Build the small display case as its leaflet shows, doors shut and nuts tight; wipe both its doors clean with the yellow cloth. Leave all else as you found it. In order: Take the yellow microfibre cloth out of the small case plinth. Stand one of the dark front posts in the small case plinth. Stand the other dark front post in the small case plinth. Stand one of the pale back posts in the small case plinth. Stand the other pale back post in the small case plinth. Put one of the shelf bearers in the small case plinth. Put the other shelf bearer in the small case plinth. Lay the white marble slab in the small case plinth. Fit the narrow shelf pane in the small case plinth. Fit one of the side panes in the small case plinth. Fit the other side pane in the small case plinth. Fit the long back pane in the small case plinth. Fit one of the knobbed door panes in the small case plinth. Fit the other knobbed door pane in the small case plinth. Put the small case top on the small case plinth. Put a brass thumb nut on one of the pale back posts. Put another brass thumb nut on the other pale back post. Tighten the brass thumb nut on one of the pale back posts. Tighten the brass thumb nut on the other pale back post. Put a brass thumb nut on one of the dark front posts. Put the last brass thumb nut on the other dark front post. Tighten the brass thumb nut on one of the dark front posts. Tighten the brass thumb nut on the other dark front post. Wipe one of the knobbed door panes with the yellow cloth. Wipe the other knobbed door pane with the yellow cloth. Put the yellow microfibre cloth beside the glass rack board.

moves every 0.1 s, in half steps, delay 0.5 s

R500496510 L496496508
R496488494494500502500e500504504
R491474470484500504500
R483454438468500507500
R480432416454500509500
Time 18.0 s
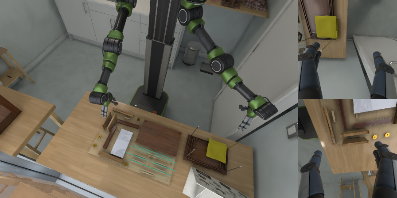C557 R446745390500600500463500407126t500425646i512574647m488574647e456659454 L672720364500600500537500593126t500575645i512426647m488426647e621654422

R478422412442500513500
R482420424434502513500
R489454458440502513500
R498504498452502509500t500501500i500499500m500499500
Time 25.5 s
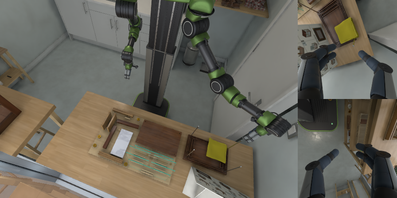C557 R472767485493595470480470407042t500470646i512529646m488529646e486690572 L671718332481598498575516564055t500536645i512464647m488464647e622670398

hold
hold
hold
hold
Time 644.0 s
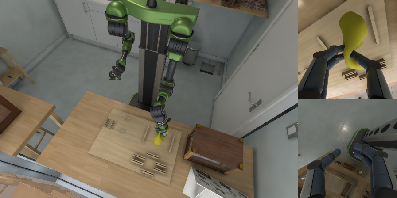C557 R438798504500593536597491523031t500475645i512524646m488524647e470725572 L540771355500600500562500422005t500512644i512488646m488491645e554750443

L502532500
hold
hold
hold
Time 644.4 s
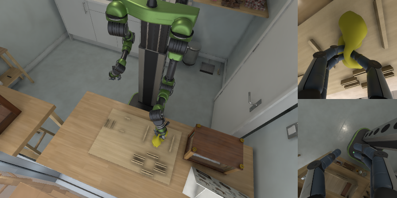C557 R438798504500593536597491523031t500475645i512524646m488524647e470725572 L540784355500600500562500422005t500512644i512488646m488491645e555751447

hold
hold
hold
L502502502
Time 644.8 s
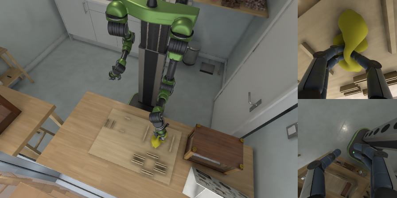C557 R438798504500593536597491523031t500475645i512524646m488524647e470725572 L540790354500600499562500422005t500512644i512488646m488491645e556752449

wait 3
Li500519491m500518492
Lt500487493i500508496m500506497
Lt500514501i500485501m500482502
Lt500531502i500472502m500472503
Lt500536501i500468501m500465501
Lt500525500i500476500m500469499
Lt500510499i500489499m500479498
Lm500495499
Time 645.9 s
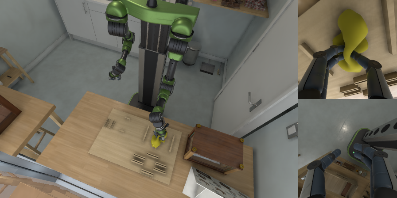C557 R438798504500593536597491523031t500475645i512524646m488524647e470725572 L540791355500600499562500422006t500512644i512488646m488490645e556752449

Lt500499500m500503500
Lt500497500i500503500m500504501
Lt500492500i500506500m500506501
Lt500501500i500499500m500502500
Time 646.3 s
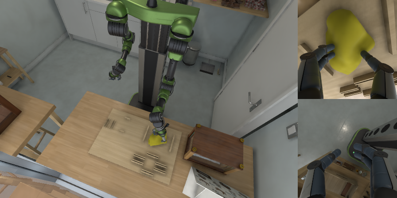C557 R438798504500593536597491523031t500475645i512524646m488524647e470725572 L540791355500600499562500421071t500545646i512458647m488457647e556752449

Lt500502500i500498500
Lt500504500
hold
L502492500
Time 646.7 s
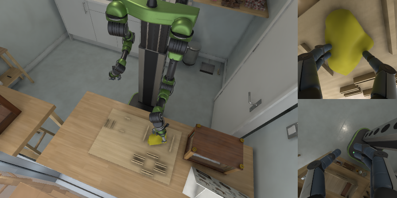C557 R438798504500593536597491523031t500475645i512524646m488524647e470725572 L540791355500600499562499421076t500546646i512455647m488452646e556752449

L502480500
L500462500
L500446502
L500432502
L500424502
